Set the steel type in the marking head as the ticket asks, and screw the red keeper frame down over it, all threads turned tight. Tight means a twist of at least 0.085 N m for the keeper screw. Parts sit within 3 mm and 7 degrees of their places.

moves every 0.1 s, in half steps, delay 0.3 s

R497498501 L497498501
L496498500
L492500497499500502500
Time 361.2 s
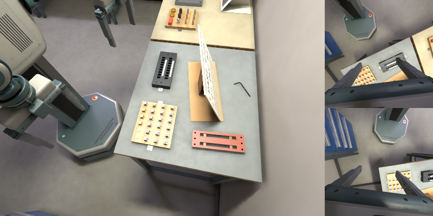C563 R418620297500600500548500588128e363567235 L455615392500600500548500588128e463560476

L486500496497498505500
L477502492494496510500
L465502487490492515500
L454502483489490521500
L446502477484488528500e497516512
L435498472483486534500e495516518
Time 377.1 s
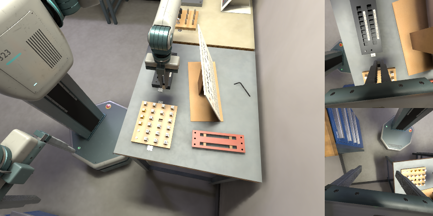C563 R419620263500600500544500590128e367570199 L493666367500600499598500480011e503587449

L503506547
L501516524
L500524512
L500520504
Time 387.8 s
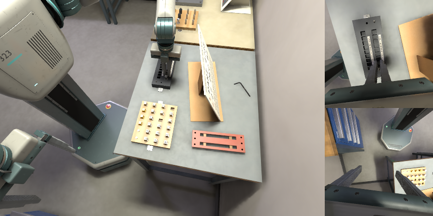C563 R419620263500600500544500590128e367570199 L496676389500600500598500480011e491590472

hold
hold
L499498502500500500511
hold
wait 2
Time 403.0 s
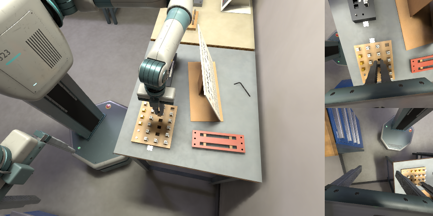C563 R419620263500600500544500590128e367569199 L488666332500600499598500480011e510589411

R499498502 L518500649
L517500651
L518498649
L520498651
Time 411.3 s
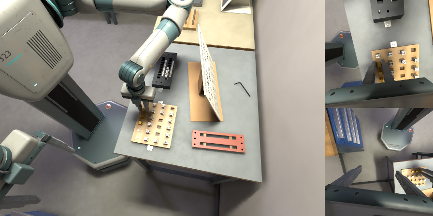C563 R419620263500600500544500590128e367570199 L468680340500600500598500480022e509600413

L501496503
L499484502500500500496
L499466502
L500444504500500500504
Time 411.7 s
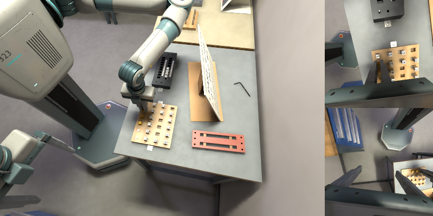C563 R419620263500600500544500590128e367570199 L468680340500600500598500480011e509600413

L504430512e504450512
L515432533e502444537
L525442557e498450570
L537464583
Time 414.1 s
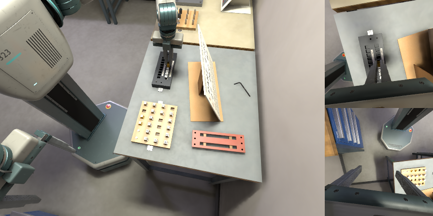C563 R420620263500600500544500590128e367570199 L498671401500600500598500480011e482588483

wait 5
L497498498
hold
hold
hold
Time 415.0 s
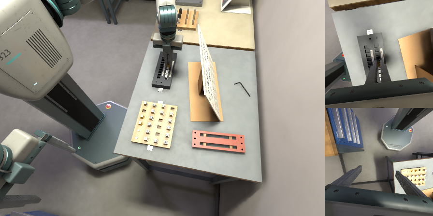C563 R420620263500600500544500590128e367570198 L498672401500600500598500480011e482589483

hold
L499502502
L499506502
L499512502
L497516501
L497518501
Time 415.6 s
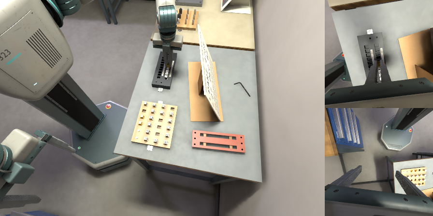C563 R419620263500600500544500590128e367570198 L498672401500600500598500480011e482589483

L497518501
hold
L498506499
hold
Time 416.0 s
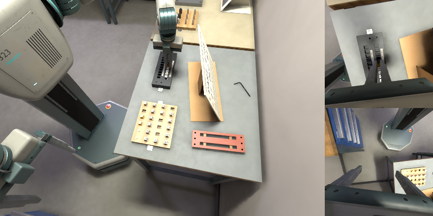C563 R420620263500600500544500590128e367570198 L498675401500600500598500480011e482590483

hold
hold
L497498501500500500511
hold
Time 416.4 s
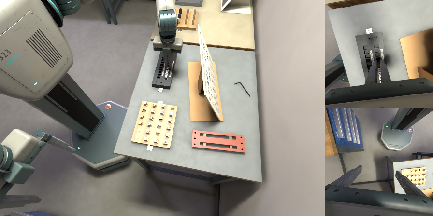C563 R419620263500600500544500590128e367570198 L498677401500600500598500480011e482590483

hold
hold
L499496502
L500482500
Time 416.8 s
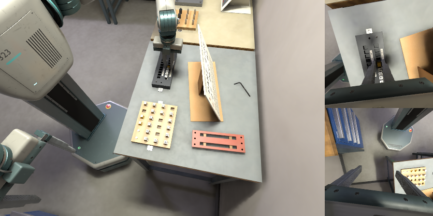C563 R419620263500600500544500590128e367570198 L498677401500600500598500480022e482590482

L498466499
L494454487
L489454469
L481468438e545490448
L471484408e566494419
L466494386
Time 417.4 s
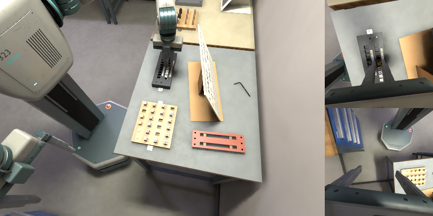C563 R420620263500600500544500590128e367570198 L498673401500600500598500480022e482589483

L461500375
L460500373
L460502373
L459502374
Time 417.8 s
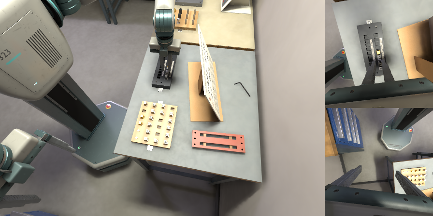C563 R419620263500600500544500590128e367570199 L495669389500600500598500480022e490588473

L460502373e554510359
L460502373e546508354
L460500373
L460502373
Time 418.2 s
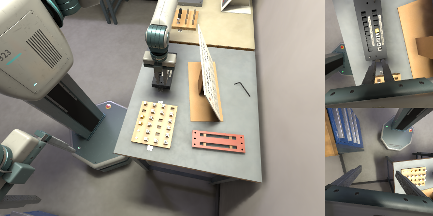C563 R419620263500600500544500590128e367570199 L489670369500600500598500480022e502590452

L461500375
L465502385
L468502401
L477508428
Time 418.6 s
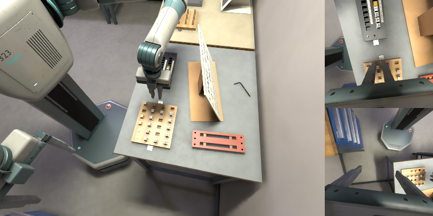C563 R419620263500600500544500590128e367570199 L483670349500600501598500480022e508591429

L484514454
L492520476
L495522490
L497518498
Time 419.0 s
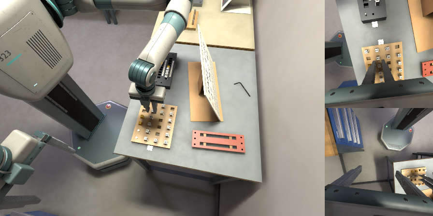C563 R419620262500600500544500590128e367570199 L478671332500600501598500480022e510593410

hold
hold
hold
hold
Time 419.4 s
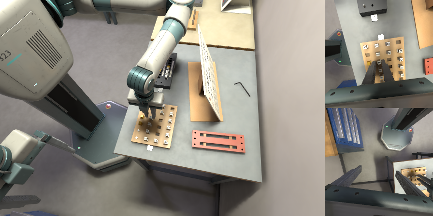C563 R419620263500600500544500590128e367570199 L477674329500600500598500480022e509596407

hold
hold
L500498504
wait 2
L501498503
hold
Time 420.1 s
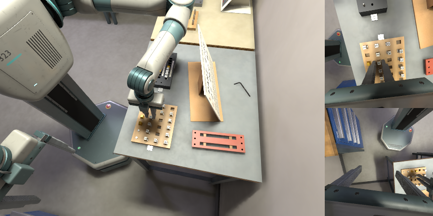C563 R419620263500600500544500590128e367570199 L477675329500600500598500480022e509596407

hold
L499514502
L499528502
L499532502
L499524502
L499512502
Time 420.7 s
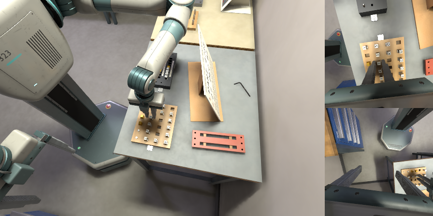C563 R419620263500600500544500590128e367570199 L477675329500600500598500480022e509596407

hold
hold
L499500502500500500486
Le501494498
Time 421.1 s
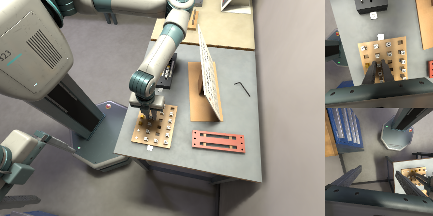C563 R419620263500600500544500590128e367570199 L477680329500600500598500480022e509599407

hold
hold
L499496502500500500496
L499484502
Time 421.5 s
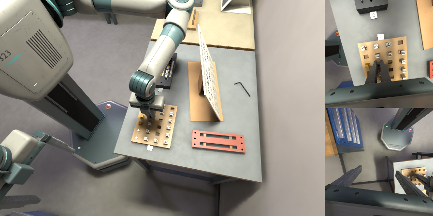C563 R419620263500600500544500590128e367570199 L477680329500600500598500480011e509599407

L499466502498500499504
L500444507
L503430514
L508432536500500500500
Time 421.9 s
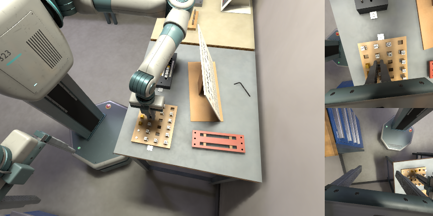C563 R419620263500600500544500590128e367570199 L477679329500600500598500480011e509598407

L514442559
L523462591
L530478609
L533492623e482490636
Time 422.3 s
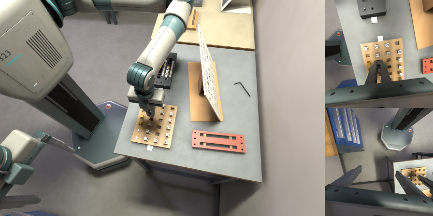C563 R419620263500600500544500590128e367570199 L478670331500600499598499480011e510593409

L534498629e474490638
L533498630e465490639
L533498630e457492641
L533498630e449492643
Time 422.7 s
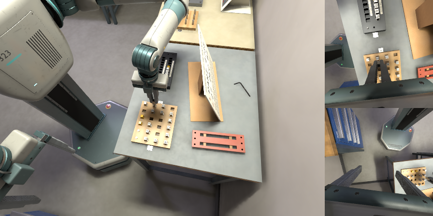C563 R419620263500600500544500590128e367570198 L482666346500600499598500480011e509590427

L533500630e442490636
L534500629e435492632
L534498629
L534498629
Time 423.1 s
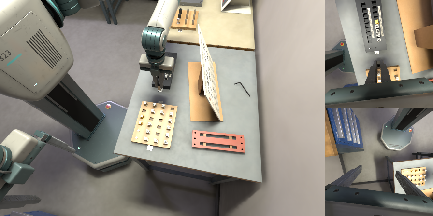C563 R419620263500600500544500590128e367570199 L488666366500600499598500480011e503588449

L532498628
L530498616
L526500600
L519502574
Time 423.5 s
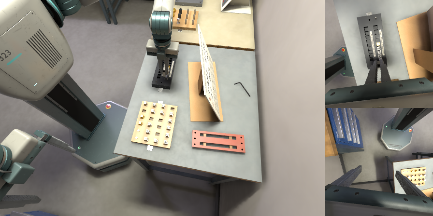C563 R419620263500600500544500590128e367570199 L494666386500600499598500480011e492587471

L512506548
L505518525
L501530510
L499532502
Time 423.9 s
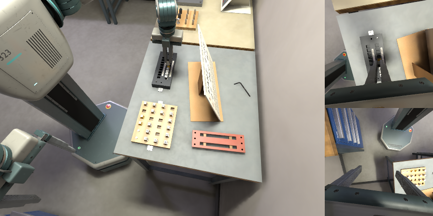C563 R419620263500600500544500590128e367570199 L498666403500600499598500480011e480587485

L497526501
L498516499
hold
hold
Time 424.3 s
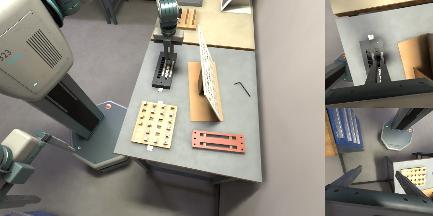C563 R420620263500600500544500590128e367570199 L499670406500600500598500480011e478588487

hold
L497498501
hold
hold
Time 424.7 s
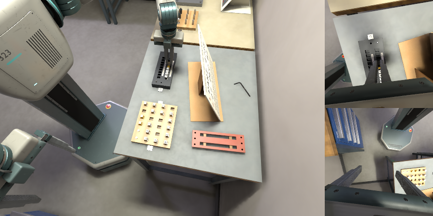C563 R420620263500600500544500590128e367570199 L499672405500600500598500480011e478589487

hold
hold
L497498498
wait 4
L497502501
L497506501
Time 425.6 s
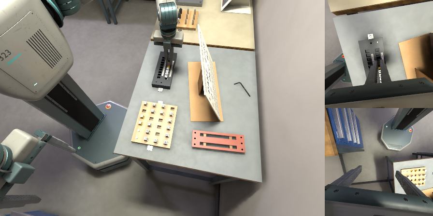C563 R420620263500600500544500590128e367570199 L499672405500600500598500480011e479589487

L497512501
L498516499
L498518499
L497518501
L497512501
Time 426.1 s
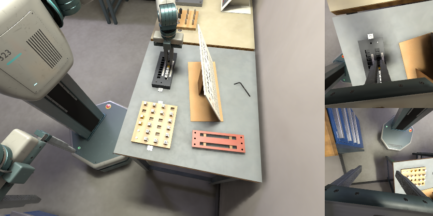C563 R419620263500600500544500590128e367570199 L499674405500600500598500480011e479589486

hold
hold
hold
hold
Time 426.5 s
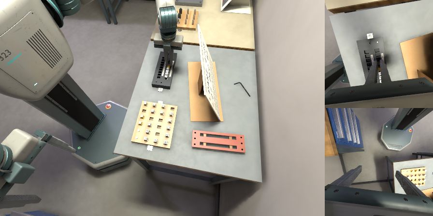C563 R420620263500600500544500590128e367570199 L499676405500600500598500480011e479590486

L497500501500500500511
hold
hold
L500498500
L500488500
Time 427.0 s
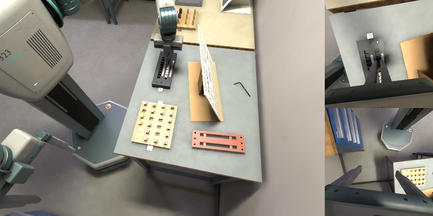C563 R420620263500600500544500590128e367570199 L499677405500600500598500480022e479590486

L498472499
L497458493
L493454481e514484485
L485460453e535486463
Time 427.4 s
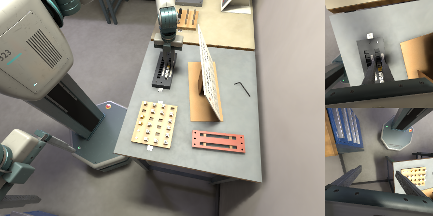C563 R420620263500600500544500590128e367570199 L499676405500600500598500480022e479590486

L476476416e563490431
L469488385e584500399
L463496365
L462498359
